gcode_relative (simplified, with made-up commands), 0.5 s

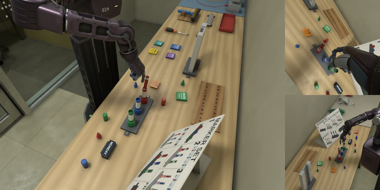R 442 -155 212, -31 -28 -91, 71 57 -41, 0, tips 28 66 80, 25 93 102, 5 34 54, -8 31 50, -18 31 46. Base. Camera 872 -503 695, -49 48 -73, 68 73 2

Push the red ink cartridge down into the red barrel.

G91 G1 X-6.5 Y35.2 Z2.9 A-1.4 B2.2 C9.6 S0.0
M100 (index) -0.7 -0.9 0.3
